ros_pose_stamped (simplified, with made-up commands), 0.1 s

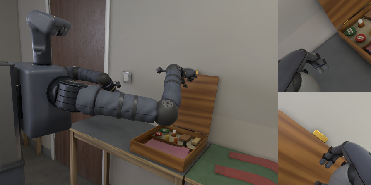R 738 -275 380, 65 8 -76, 75 9 65, 35, tips 15 22 124, 24 72 125, 6 72 125, -10 40 66, -21 39 60. L 489 5 194, 5 -9 -100, -100 -6 -4, 47, tips 15 -16 125, 24 -78 126, 7 -78 125, -10 -40 66, -21 -39 60. Base. Camera -266 -884 564, 69 69 -22, 71 -70 6
right_pose: {position: {x: 0.7383, y: -0.2745, z: 0.3804}, orientation: {x: 0.622, y: 0.700, z: 0.263, w: 0.230}}
right_gripper: {position: 0.0348}
right_thumb: {thumb_x: 0.0153, thumb_y: 0.0221, thumb_z: 0.1239}
right_index: {index_x: 0.0237, index_y: 0.0719, index_z: 0.1253}
right_middle: {middle_x: 0.0064, middle_y: 0.0720, middle_z: 0.1252}
right_ring: {ring_x: -0.0100, ring_y: 0.0400, ring_z: 0.0659}
right_little: {little_x: -0.0213, little_y: 0.0393, little_z: 0.0598}
left_pose: {position: {x: 0.4892, y: 0.0045, z: 0.1935}, orientation: {x: 0.725, y: -0.687, z: 0.047, w: 0.016}}
left_gripper: {position: 0.0474}
left_thumb: {thumb_x: 0.0149, thumb_y: -0.0156, thumb_z: 0.1246}
left_index: {index_x: 0.0240, index_y: -0.0784, index_z: 0.1258}
left_middle: {middle_x: 0.0066, middle_y: -0.0776, middle_z: 0.1254}
left_ring: {ring_x: -0.0097, ring_y: -0.0401, ring_z: 0.0658}
left_little: {little_x: -0.0213, little_y: -0.0391, little_z: 0.0595}
base: {forward: 0.0000, left: 0.0000, turn_left: 0.000}

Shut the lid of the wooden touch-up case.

right_pose: {position: {x: 0.7646, y: -0.2591, z: 0.4113}, orientation: {x: 0.615, y: 0.682, z: 0.294, w: 0.266}}
right_gripper: {position: 0.0345}
right_thumb: {thumb_x: 0.0154, thumb_y: 0.0220, thumb_z: 0.1239}
right_index: {index_x: 0.0236, index_y: 0.0714, index_z: 0.1253}
right_middle: {middle_x: 0.0063, middle_y: 0.0715, middle_z: 0.1251}
right_ring: {ring_x: -0.0100, ring_y: 0.0408, ring_z: 0.0662}
right_little: {little_x: -0.0210, little_y: 0.0393, little_z: 0.0598}
left_pose: {position: {x: 0.4782, y: 0.0269, z: 0.1934}, orientation: {x: 0.719, y: -0.693, z: 0.050, w: 0.008}}
left_gripper: {position: 0.0514}
left_thumb: {thumb_x: 0.0150, thumb_y: -0.0130, thumb_z: 0.1241}
left_index: {index_x: 0.0239, index_y: -0.0799, index_z: 0.1253}
left_middle: {middle_x: 0.0066, middle_y: -0.0799, middle_z: 0.1254}
left_ring: {ring_x: -0.0097, ring_y: -0.0401, ring_z: 0.0659}
left_little: {little_x: -0.0211, little_y: -0.0386, little_z: 0.0593}
